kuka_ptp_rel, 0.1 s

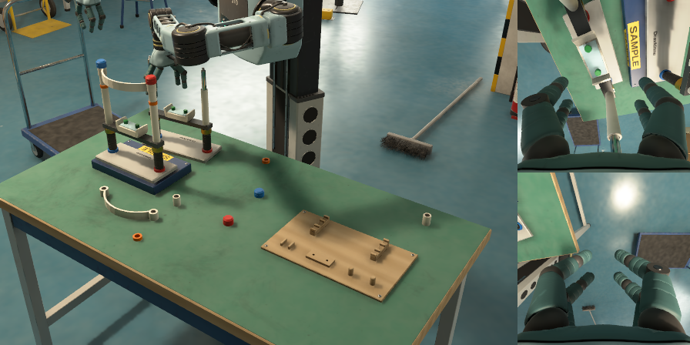R joints 115 84 -107 91 93 -97 80, 429 -500 1050, 0 0 -100, 29 -96 0, 29, tips 18 -23 131, 19 23 131, -19 23 131, -19 -22 131. L joints 86 2 -95 103 -95 87 114, 317 -86 953, 0 1 -100, 98 22 1, 96, tips 19 56 132, 19 -56 132, -19 -56 132, -19 56 132. Torso joints 728. Base. Camera 944 1699 1787, -40 -75 -52, -88 47 0

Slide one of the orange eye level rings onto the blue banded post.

R: GRIP(29.6)
L: PTP_REL {A1 1.52, A2 3.29, A3 1.76, A4 0.86, A5 1.92, A6 1.54, A7 -4.25}
L: GRIP(78.3)
L: SET_thumb({thumb_x 0.0, thumb_y -4.1, thumb_z -0.2})
L: SET_index({index_x 0.0, index_y 4.0, index_z -0.1})
L: SET_middle({middle_x 0.0, middle_y 4.3, middle_z 0.0})
L: SET_ring({ring_x 0.0, ring_y -4.1, ring_z 0.0})
